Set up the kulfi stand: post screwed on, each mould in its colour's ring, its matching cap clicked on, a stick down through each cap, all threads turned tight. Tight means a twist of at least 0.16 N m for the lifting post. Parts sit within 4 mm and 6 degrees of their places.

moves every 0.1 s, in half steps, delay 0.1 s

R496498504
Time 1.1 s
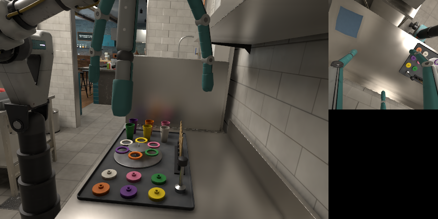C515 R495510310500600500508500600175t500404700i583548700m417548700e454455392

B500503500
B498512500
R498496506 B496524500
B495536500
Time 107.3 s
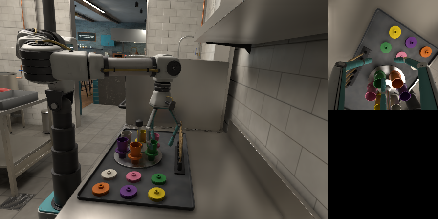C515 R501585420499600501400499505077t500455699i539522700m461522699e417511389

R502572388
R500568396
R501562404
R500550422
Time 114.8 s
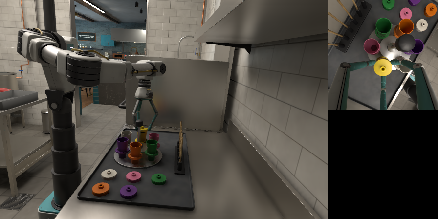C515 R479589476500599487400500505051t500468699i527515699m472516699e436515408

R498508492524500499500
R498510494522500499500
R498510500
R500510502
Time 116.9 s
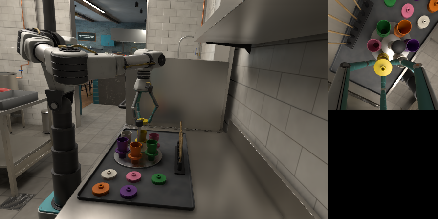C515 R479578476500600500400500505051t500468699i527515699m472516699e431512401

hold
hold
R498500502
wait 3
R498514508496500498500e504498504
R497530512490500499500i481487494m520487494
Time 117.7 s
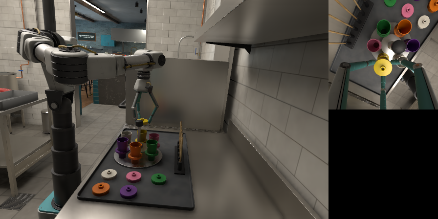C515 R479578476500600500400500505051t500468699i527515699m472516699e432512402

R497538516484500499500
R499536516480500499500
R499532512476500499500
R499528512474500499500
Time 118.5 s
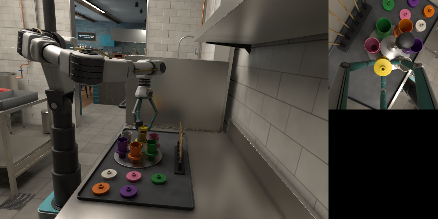C515 R479588477500598481400501505051t500468699i527515699m472516699e440514412

R497502490506500498500
R497502490512500497500
R497502490520500499500
R497502490524500499500
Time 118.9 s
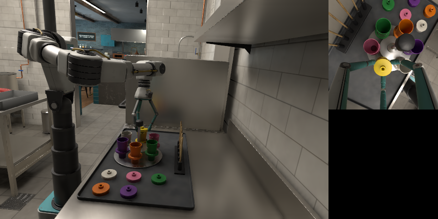C515 R479589476501599484400502505051t500468699i527515699m472516699e436515408

R498506492524500499500
R498508496522500499500
R498506502
R496504506
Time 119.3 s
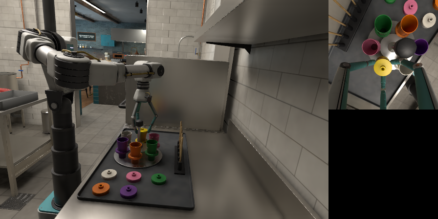C515 R479590475502600498400502505051t500468699i527515699m472516699e430517401

R496502508
hold
hold
hold
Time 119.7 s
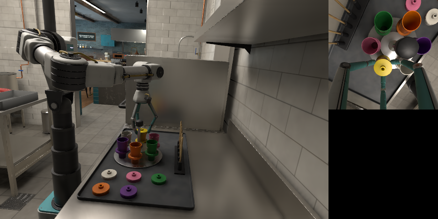C515 R479591476501600500400501505051t500468699i527515699m472516699e430517401

R498504502t500521494i475484492m524484492
R498510502t500532490i462477485m537477485
R498518502t500534488i459475482m540475482
R498522500i459474482m541474482
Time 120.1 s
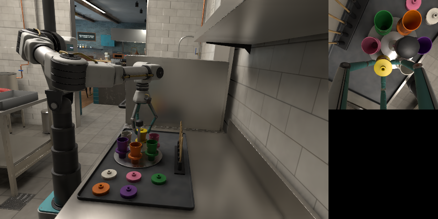C515 R479592476502600500400502505050t500469698i527516699m473517699e430517402

R498526500t500533489
R498526500m540473483
Ri457475482m541475483
R498522500
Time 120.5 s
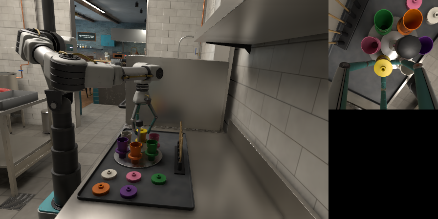C515 R479592476502600500400502505049t500469698i527516699m473517698e430518402

R498510500
R498498500
R498496500
hold
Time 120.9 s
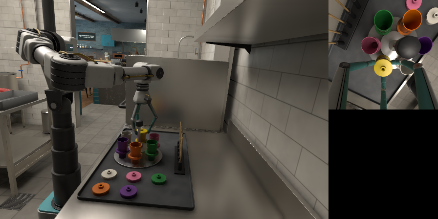C515 R479592476501600500400501505049t500469698i526516699m473517698e430517402

hold
hold
R498500502500498498500t500517496i478487493m522487494
Rt500499500i500500501m500500501
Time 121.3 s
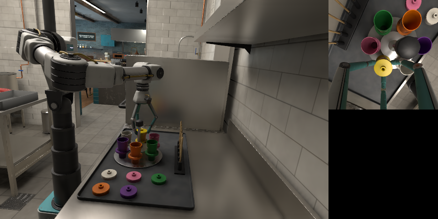C515 R479592476501600500400501505050t500469698i526516699m473517699e430517402

Ri501500500m499500500
R498498500500498500500t500499500i501500500m499500500
R498492500t500499500i501500500m499501500
R498484502t500498500i502501500m499501500
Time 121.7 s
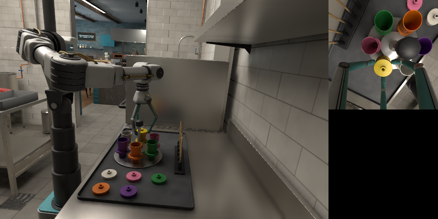C515 R479592476501600500400501504055t500467698i529518699m470518699e430517401

R498468502t500490501i509505500m493504500
R498452504t500489501i510505500m492504500
R498436502500502500500t500493501
R498422502500504502500m497501500
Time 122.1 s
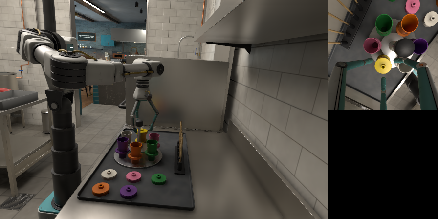C515 R479585476502600500400502504075t500456699i538522700m463522699e430515401

R498402502
R498386496
R498388472
R497404440
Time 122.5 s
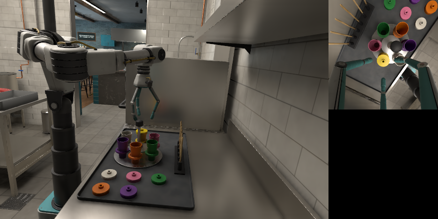C515 R479568474501600500400501506076t500456699i539523699m462522699e431508400

R497436406500500502500
R498466386e428478436
R497490374
R499506372
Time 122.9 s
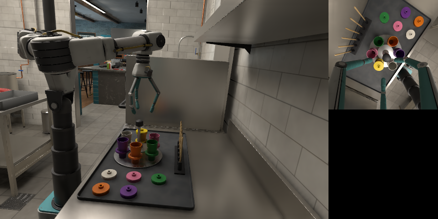C515 R479560457500600501400500506076t500456699i539523699m462522699e421503391

R499524378
R500544384
R498562390
R498572394
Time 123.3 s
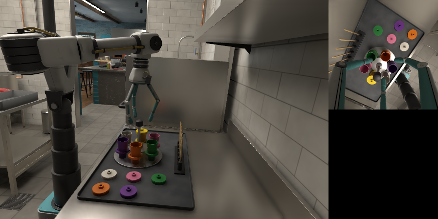C515 R479567436500600501400500506076t500456699i539523699m462522699e409505383

R498578398
R499582402
R497592414
R496602432
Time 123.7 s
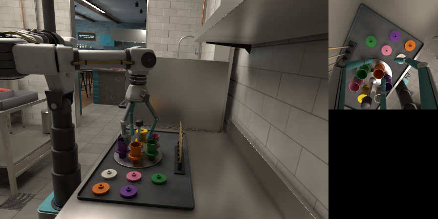C515 R479581419500600501400500506076t500456699i539523699m462522699e400508379

R498606458e484522497
R499604480
R500586494
R498568502
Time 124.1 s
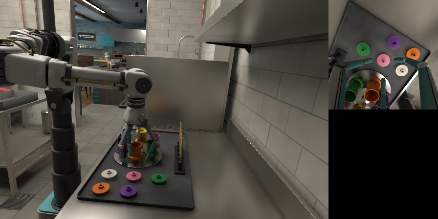C515 R479599413500600501400500506076t500456699i539523699m462522699e398512379

R496540502
hold
hold
hold
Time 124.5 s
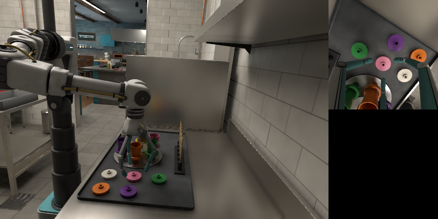C515 R479604413500600500400500506076t500456699i539523699m462522699e398514379

hold
R498518502t500505500i496497500m504497500
R498538502
R498546504t500505500i496497500m504498500
R498538504t500505500i496498500m504498500
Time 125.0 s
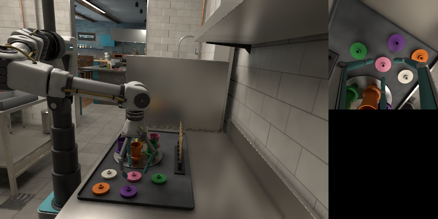C515 R479608413500600500400500506068t500460699i535520700m465520699e399515380

R498522502t500505500i495498500m504498500
Rt500505500i495498500m504498500
Rt500505500i496497500m504498500
R498498502t500505500i496497500m504498500
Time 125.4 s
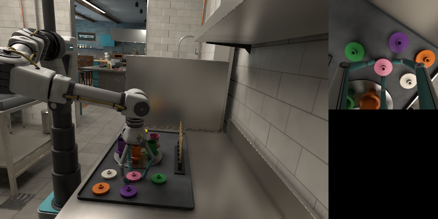C515 R479612413500600500400500506056t500467699i530518700m470518699e399516380

Rt500499500i496497500m500499500
Rt500505499i492495498m507495498
Rt500512497i485491496m515491496
Rt500519495i479488494m522488494
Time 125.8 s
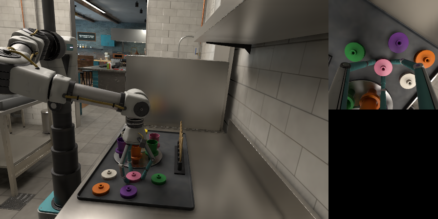C515 R479612413500600500400500506053t500468699i528516699m471516699e399516380

R498490502
R498476502t500516496i480488494
R498456502i480487494
R498436502
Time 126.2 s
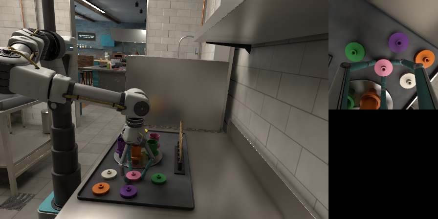C515 R479610413500600500400500506051t500469698i528517699m472517699e399516380

R500414508
R505394514
R520388531
R537398554
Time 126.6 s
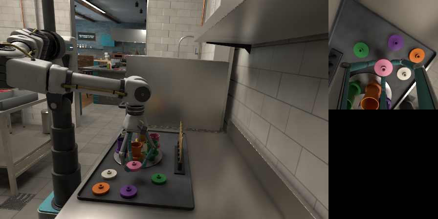C515 R480596414500600500400500506051t500469698i528517699m472517699e399511379

R552416577e570484530
R565432593
R564444603
R556456611
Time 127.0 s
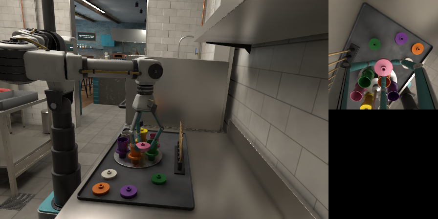C515 R489582426500600500400500506051t500469698i528517699m472517699e412509386

R541468622
R521482629
R505492628
R495498620
